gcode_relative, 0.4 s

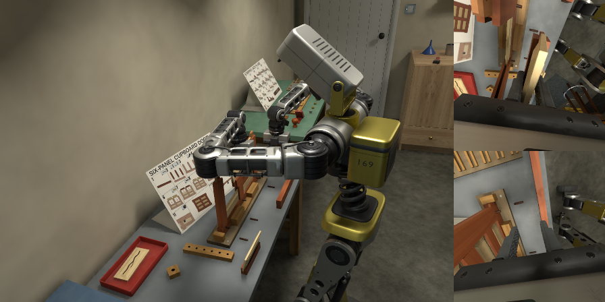R 366 -167 195, 1 -1 -100, -98 -20 0, 40. L 374 111 269, -13 15 -98, -98 -20 10, 21. Base. Camera -253 991 947, 54 -69 -48, -81 -57 -9

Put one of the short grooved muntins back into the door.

T1 G91 G1 X-13.3 Y-67.0 Z-60.2 A0.1 B0.5 C0.0 S43.2
T2 G91 G1 X40.2 Y5.0 Z67.3 A0.1 B-0.1 C0.5 S0.0
